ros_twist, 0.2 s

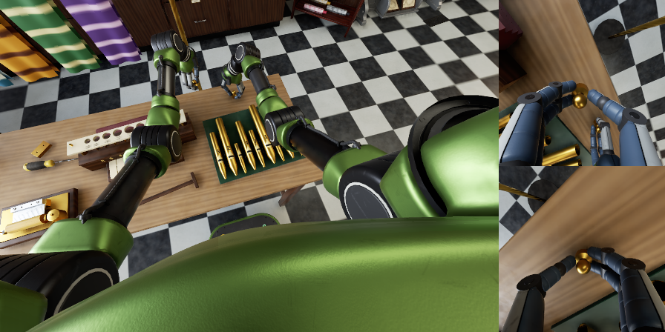R 753 -127 19, 1 0 -100, -55 -84 -1, 16, tips 0 -17 145, 12 16 146, -12 16 146. L 782 35 103, 0 0 -100, 84 -54 0, 16, tips 0 17 144, 12 -16 146, -12 -17 146. Base. Head -16 68. Camera 91 -16 751, 35 -10 -93, -28 -96 0

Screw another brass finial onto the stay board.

right_twist: {linear: {x: 0.000, y: 0.000, z: 0.000}, angular: {x: 0.00, y: 0.00, z: 0.00}}
right_gripper: {position: 0.001}
right_thumb: {thumb_x: 0.000, thumb_y: 0.000, thumb_z: 0.000}
right_index: {index_x: 0.000, index_y: 0.000, index_z: 0.000}
right_middle: {middle_x: 0.000, middle_y: 0.000, middle_z: 0.000}
left_twist: {linear: {x: 0.000, y: 0.000, z: 0.000}, angular: {x: 0.00, y: 0.00, z: 0.00}}
left_gripper: {position: 0.001}
left_thumb: {thumb_x: 0.000, thumb_y: 0.000, thumb_z: 0.000}
left_index: {index_x: 0.000, index_y: 0.000, index_z: 0.000}
left_middle: {middle_x: 0.000, middle_y: 0.000, middle_z: 0.000}
cmd_vel: {linear: {x: 0.000, y: 0.000}, angular: {z: 0.00}}
head: {pan: 0.00, tilt: 0.00}
